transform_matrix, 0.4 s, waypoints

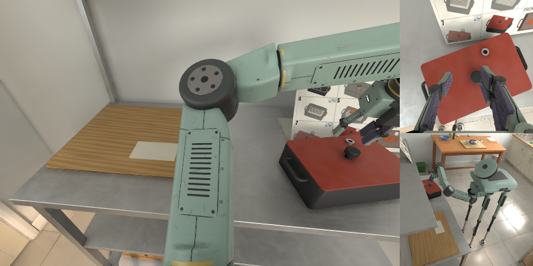R 637 -341 179, 37 -5 -93, -15 -99 0, 54. Base. Head 6 38. Camera 242 9 456, 78 8 -62, 11 -99 0
matrix: 0.918 -0.147 0.368 0.637 -0.137 -0.989 -0.054 -0.341 0.372 -0.001 -0.928 0.179; gripper: 0.054
base: 0.000 0.000 0.000
head: 0.106 0.664

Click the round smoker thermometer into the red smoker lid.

matrix: 0.905 -0.250 0.343 0.665 -0.236 -0.968 -0.082 -0.198 0.353 -0.007 -0.936 0.163; gripper: 0.069
